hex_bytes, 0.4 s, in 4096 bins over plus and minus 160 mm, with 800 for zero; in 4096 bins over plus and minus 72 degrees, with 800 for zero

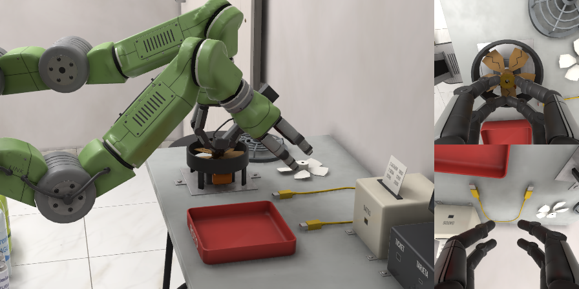R 137 487 1227, 64 73 25, -36 0 93, 36, tips 18 -26 147, 18 26 146, -18 26 146, -18 -26 147. L 2 525 1356, 0 100 0, 99 0 11, 19, tips 18 18 146, 18 -17 146, -18 -6 142, -18 6 142. Base. Camera 609, 0 36 93, 100 0 0

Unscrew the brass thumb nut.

800800800800800800B598008008008008008008008008008008008008568B67FC80580225AF79800800800800800800800800800800800800800800800
